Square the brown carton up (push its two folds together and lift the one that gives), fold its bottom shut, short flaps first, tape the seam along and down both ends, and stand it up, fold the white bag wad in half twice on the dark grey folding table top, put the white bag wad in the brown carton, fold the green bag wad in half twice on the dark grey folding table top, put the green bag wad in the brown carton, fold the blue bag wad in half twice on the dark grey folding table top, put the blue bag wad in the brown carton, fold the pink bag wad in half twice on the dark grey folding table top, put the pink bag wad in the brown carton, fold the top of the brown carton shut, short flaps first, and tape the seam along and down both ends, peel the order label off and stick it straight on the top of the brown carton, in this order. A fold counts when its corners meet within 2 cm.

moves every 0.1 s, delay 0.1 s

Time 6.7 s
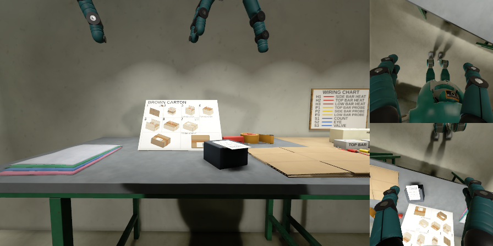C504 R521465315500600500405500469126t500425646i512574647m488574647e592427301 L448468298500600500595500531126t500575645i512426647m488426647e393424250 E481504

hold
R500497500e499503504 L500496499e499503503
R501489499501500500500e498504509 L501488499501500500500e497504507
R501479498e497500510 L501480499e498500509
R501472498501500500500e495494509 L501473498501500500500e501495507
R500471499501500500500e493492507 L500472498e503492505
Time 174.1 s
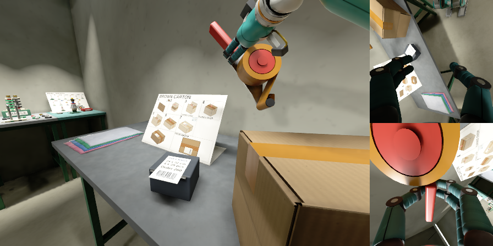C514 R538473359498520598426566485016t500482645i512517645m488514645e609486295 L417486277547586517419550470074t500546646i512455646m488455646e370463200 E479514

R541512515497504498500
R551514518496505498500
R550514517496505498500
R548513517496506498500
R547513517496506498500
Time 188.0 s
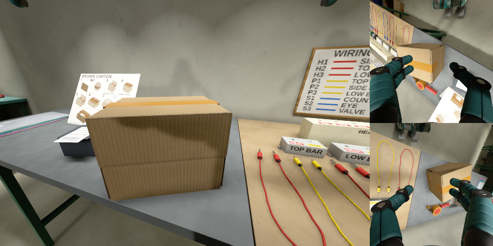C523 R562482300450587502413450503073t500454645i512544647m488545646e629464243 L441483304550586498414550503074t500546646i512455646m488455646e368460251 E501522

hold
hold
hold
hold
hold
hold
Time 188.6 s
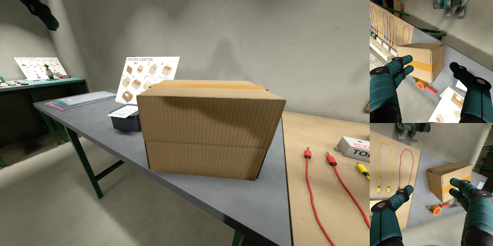C527 R574481287451587511415450519073t500454645i512544647m488545646e630463219 L456481313549586489416550519074t500546646i512455646m488455646e375458275 E512527

R499502502501499501500 L500503501501501498500
R495514511507494506500 L503516508506505491500
R491528520514489512500 L506531515511509482500
R490534524518487514500 L507539518514512478500
R490534525519487514500 L507539518515512477500
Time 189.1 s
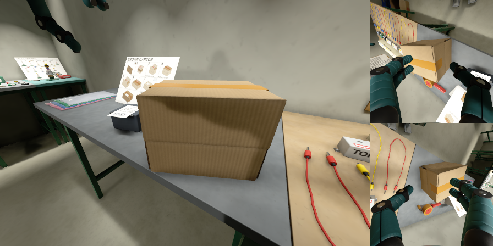C527 R571488293440578516421439502073t500454645i512544647m488545646e630469218 L459490318563577492428562532074t500546646i512455646m488455646e372462272 E512527

R489534526518487515500 L507539518515511477500
R489535526518487515500 L507540519515511478500e501545498
R489535526518487514500 L508540519515512478500e508553502
R490534526519487514500 L508540518515512478500e517559506
R489535527518486515500 L508541518514512478500e526562508
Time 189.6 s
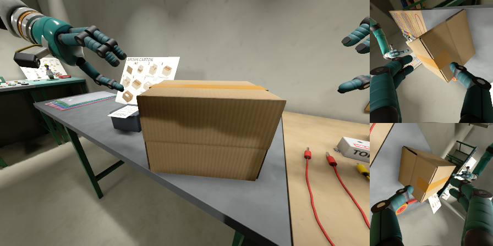C527 R565506307417552522444426462073t500454645i512544647m488545646e626493222 L464510328588546492469572562074t500546646i512455646m488455646e371485269 E512527

R490533527518487515500 L509538519515512477500e535557512
R490533526518488514500 L510539518514512478500
R490532524517488513500 L509536517513511480500
R491526521515490511500 L507523511509507487500
R493522517512492508500 L503510504504502495500
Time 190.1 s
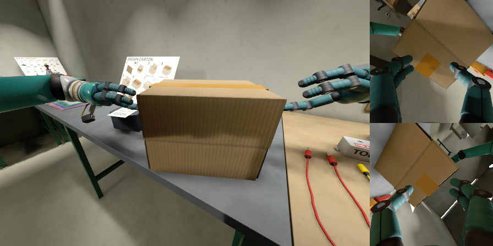C527 R559523320403522512477434429073t500454645i512544647m488545646e609512237 L468529337597511479511558581074t500546646i512455646m488455646e391513277 E512527

R494518514510493507500
R494517513509494507500
R496511509505497504500 L500500500
hold
R501501500500500499500
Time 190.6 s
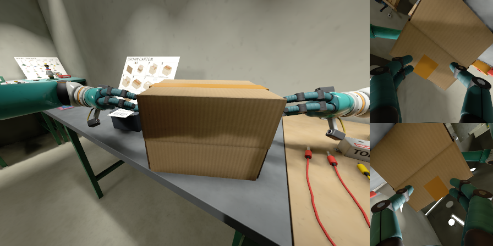C527 R556531326400509504491444418073t500454645i512544647m488545646e595511253 L469530338597510478513556582074t500546646i512455646m488455646e395515278 E512527

hold
hold
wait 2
L500500500
hold
hold
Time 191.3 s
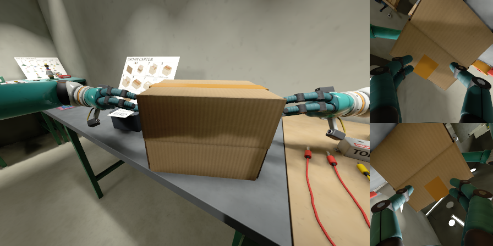C527 R556531326401510504491444418073t500454645i512544647m488545646e595511253 L469529338597510479512556582074t500546646i512455646m488455646e395515278 E512527

R490500501 L510500499
R480500502 L520500498e510509499
R481500502 L519500498
R488500502 L512500499
R492501501 L508501499
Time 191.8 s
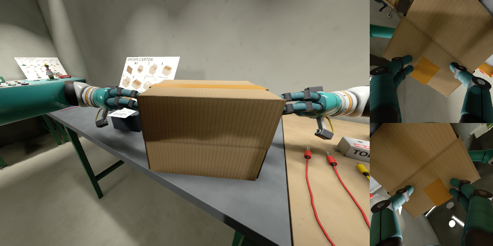C527 R550531327401510504491444418073t500454645i512544647m488545646e593513253 L475530337597510478513556582074t500546646i512455646m488455646e398518278 E512527

R493500501 L507500499
L507500499m500500501
R494499501m500500501
hold
Rm500500502
R493498501 L506499499m500501502
R491493501t500500501 L508493499
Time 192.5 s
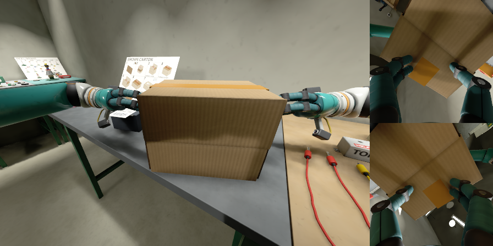C527 R549531327401509504491443418074t500454645i512544647m488545646e593513252 L476530337597509479513556582074t500546646i512455646m488454646e399518278 E512527

R490487501 L510487498
R490484499497501500500 L512483497497500501500
R490483496494501501500 L514483495493500501500m500501502
R491483494489502502500 L515482494488499501500
R491483492484503503500m500501502 L515483492484499502500
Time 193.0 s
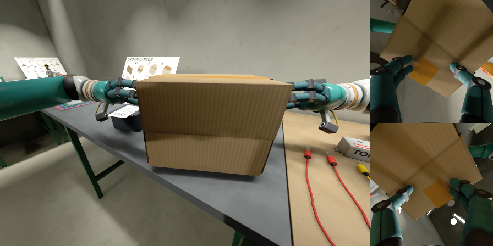C527 R549526327400508505491441420074t500454646i512544647m488545646e596514250 L476525337597508478513559580074t500546645i512455646m488454646e397517278 E512527

R491484490482503503500 L516485491482500502500
R492487490482503503500 L517488491482500503500m500501503
R492490490482503503500 L517490491482499503500m500502503
R491492490482503503500m500502503 L516493491482499503500
R491494490482503502500t500501500 L516495491482500504500
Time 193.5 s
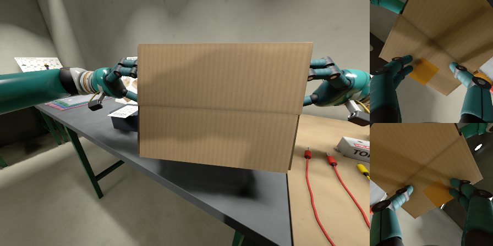C527 R552518321401502510492417444074t500453646i512544647m488544646e602518241 L479516334597502477511582555074t500546645i512455646m488454646e395516277 E512527

R492496491482503502500 L517497491482500505500
R492499491481503502500 L517499492482500505500
R492501491481503502500m500502502 L517502491482500505500
R492503490482503502500 L516504491482500506500
R492505490482502502500 L516505490482501506500
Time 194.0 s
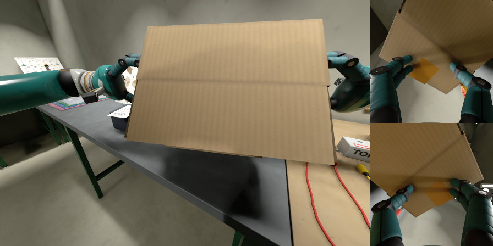C527 R554516316402499518497403475073t500454646i512544647m488545647e606521231 L482515331598498479507597524074t500546646i512455646m488455647e393516275 E512527

R492507491481502502500 L516507491482501506500
R492508493481501502500 L516509492482501506500t500499500
R491510494482500502500 L515511492482501506500
R490512496482500502500i500501500 L514513493483501506500
R489514498482499502500 L512515494483501506500
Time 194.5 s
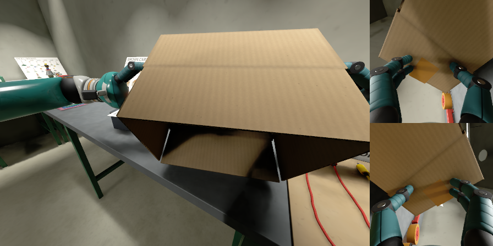C527 R556521312403499524504400509073t500454645i512545646m488545647e610523223 L484519329598498479500600490074t500546645i512455646m488454647e392517274 E512527

R488515500482499502500 L511516495482501506500i500501501
R488517501482498503500 L511518495482502506500
R488518501482498503500m500502501 L512518495483502505500m500503501
R488517501482497503500 L512518495483502505500
R488514501482497503500 L512515495482503505500m500503500
